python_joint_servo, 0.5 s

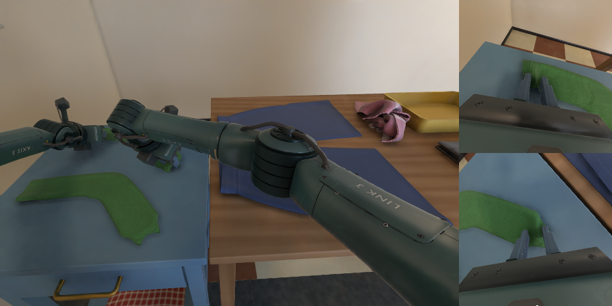R joints 82 -14 -84 44 -129 87 -88, 611 60 817, 43 -21 -88, -55 -83 -7, 28. L joints 89 24 -124 39 -81 12 20, 795 291 817, 84 -8 -53, -10 -100 0, 20. Torso joints 264. Base. Camera 112 -17 1206, 78 -15 -60, -18 -98 0
right.servo_j([1.436, -0.238, -1.466, 0.766, -2.257, 1.517, -1.529])
right.gripper.move(0.028)
left.servo_j([1.558, 0.420, -2.157, 0.680, -1.412, 0.204, 0.348])
left.gripper.move(0.020)
torso.move(0.264)
base.move(0.000, 0.000, 0.000)

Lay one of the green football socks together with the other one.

right.servo_j([1.437, -0.315, -1.465, 0.586, -2.256, 1.436, -1.596])
right.gripper.move(0.007)
left.servo_j([1.564, 0.412, -2.162, 0.711, -1.557, 0.218, 0.502])
left.gripper.move(0.005)
torso.move(0.263)
base.move(0.000, 0.000, 0.001)
